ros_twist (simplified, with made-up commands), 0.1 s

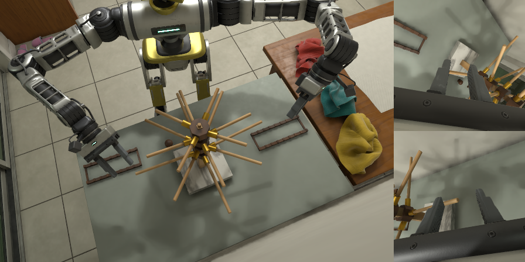R 552 -192 253, 66 51 -55, 40 -86 -32, 54. L 468 347 305, 36 -43 -83, 50 -66 56, 30. Base. Camera 810 37 1005, -42 2 -91, 12 99 -4

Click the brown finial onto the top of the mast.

right_twist: {linear: {x: -0.165, y: 0.030, z: -0.207}, angular: {x: -0.72, y: -0.13, z: 0.87}}
right_gripper: {position: 0.054}
left_twist: {linear: {x: -0.015, y: 0.040, z: -0.020}, angular: {x: 0.04, y: 0.05, z: 0.08}}
left_gripper: {position: 0.030}
cmd_vel: {linear: {x: 0.000, y: 0.000}, angular: {z: 0.00}}
